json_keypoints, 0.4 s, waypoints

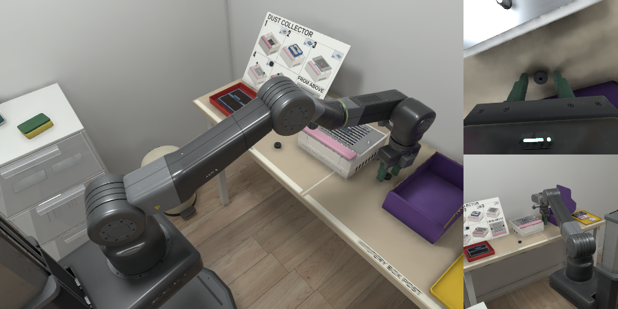R 750 -322 17, 0 0 -100, 94 -34 0, 46. Camera 25 -478 765, 43 55 -72, 73 -68 -7
{"arm": {"points": [750.1, -321.6, 137.5, 718.9, -310.4, 17.6, 780.5, -333.0, 17.4]}}

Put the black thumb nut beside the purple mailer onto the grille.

{"arm": {"points": [750.2, -322.3, 135.1, 736.0, -317.3, 15.2, 763.7, -327.5, 15.1]}}
